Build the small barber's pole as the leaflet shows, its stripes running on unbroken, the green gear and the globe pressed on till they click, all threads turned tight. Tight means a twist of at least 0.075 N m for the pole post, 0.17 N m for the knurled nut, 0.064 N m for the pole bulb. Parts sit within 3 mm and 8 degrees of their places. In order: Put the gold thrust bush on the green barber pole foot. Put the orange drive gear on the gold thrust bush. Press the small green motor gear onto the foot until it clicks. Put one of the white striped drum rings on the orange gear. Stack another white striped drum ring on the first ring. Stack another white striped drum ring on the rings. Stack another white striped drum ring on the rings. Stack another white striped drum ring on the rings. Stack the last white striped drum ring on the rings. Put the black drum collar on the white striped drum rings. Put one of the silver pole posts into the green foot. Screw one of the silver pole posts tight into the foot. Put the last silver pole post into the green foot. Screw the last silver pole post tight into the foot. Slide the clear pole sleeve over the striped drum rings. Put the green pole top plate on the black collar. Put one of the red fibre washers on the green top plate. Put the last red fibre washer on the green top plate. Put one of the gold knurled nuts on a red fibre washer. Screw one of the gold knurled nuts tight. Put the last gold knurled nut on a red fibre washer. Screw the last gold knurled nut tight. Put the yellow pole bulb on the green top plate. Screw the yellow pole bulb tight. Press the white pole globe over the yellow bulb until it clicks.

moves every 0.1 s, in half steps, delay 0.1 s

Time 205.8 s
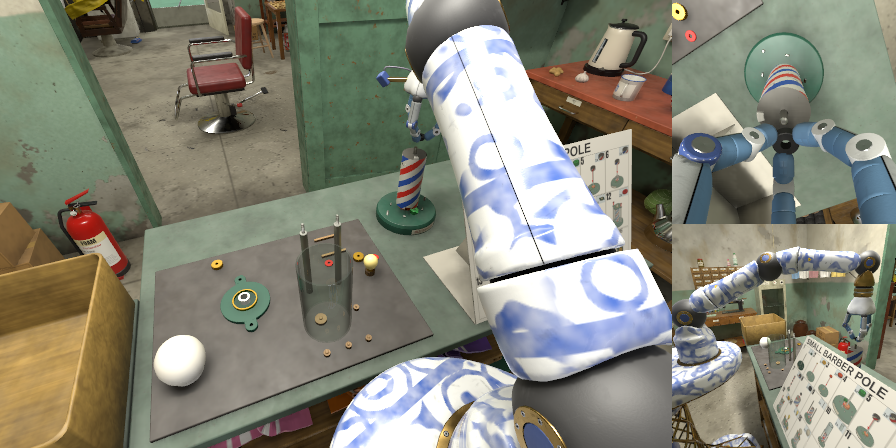C542 R544587425500600500561500579016t500485646i515508646m485508646e529522345

R495510498
R495508498
R496508500
R497510499
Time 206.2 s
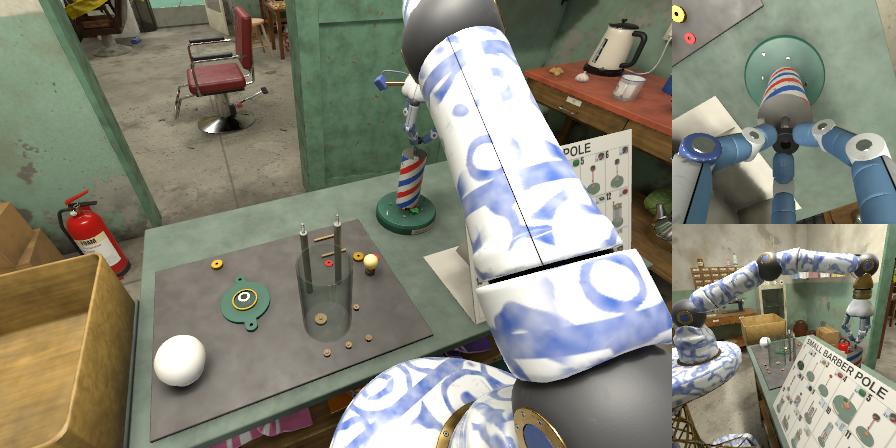C542 R543589424500600500561500579016t500485646i515508646m485508646e528522345

R497510499
R497508499
R500508500
R500510500
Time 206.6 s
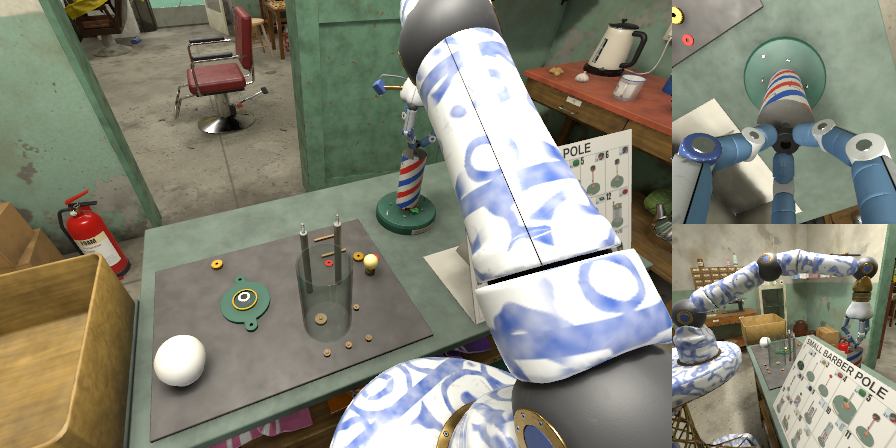C542 R542591424500600500561500579016t500485646i515508646m485508646e527523345

R500510500
R500510500
R500510500
R500510500
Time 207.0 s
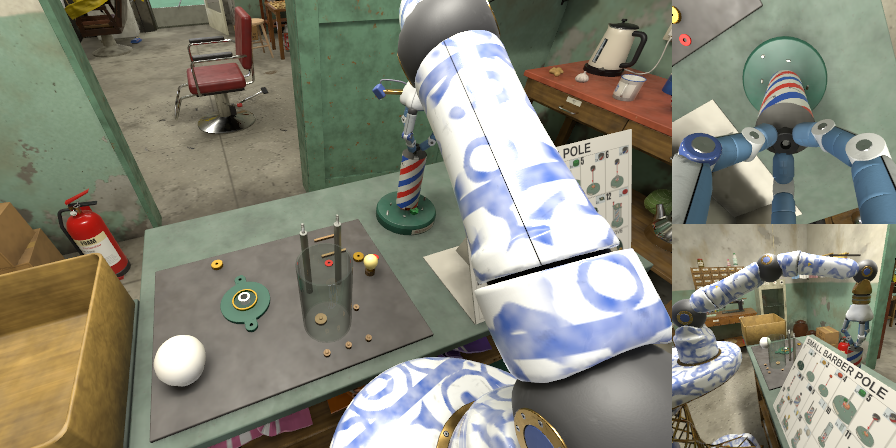C542 R542594424500600500561500579016t500485646i515508646m485508646e527523345

R500510500
R500508500e494508501
hold
hold
